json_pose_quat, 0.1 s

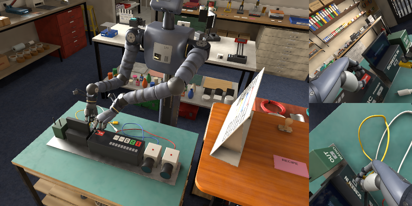R 575 -286 63, 83 35 -43, -35 -27 -90, 0, tips 12 48 121, 21 43 122, 6 67 130, -10 43 55, -22 42 51. L 618 -140 121, 33 -13 -94, -87 35 -35, 16, tips 15 -31 124, 24 -62 125, 6 -63 125, -10 -40 66, -21 -39 60. Base. Camera 1264 497 979, -72 -34 -60, -45 89 4
{"right": {"position": [0.575, -0.286, 0.063], "rotation": [0.430, -0.729, 0.426, -0.320], "gripper": 0.000, "thumb": [0.012, 0.048, 0.121], "index": [0.021, 0.043, 0.122], "middle": [0.006, 0.067, 0.130], "ring": [-0.010, 0.043, 0.055], "little": [-0.022, 0.042, 0.051]}, "left": {"position": [0.618, -0.140, 0.121], "rotation": [0.101, -0.553, 0.814, -0.146], "gripper": 0.016, "thumb": [0.015, -0.031, 0.124], "index": [0.024, -0.062, 0.125], "middle": [0.006, -0.063, 0.125], "ring": [-0.010, -0.040, 0.066], "little": [-0.021, -0.039, 0.060]}, "base": [0.000, 0.000, 0.000]}

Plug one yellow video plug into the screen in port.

{"right": {"position": [0.575, -0.285, 0.063], "rotation": [0.423, -0.728, 0.428, -0.330], "thumb": [0.016, 0.054, 0.119], "index": [0.022, 0.045, 0.122], "middle": [0.005, 0.047, 0.122]}, "left": {"position": [0.618, -0.140, 0.119], "gripper": 0.019, "thumb": [0.015, -0.028, 0.125], "index": [0.024, -0.062, 0.126], "little": [-0.022, -0.039, 0.059]}}
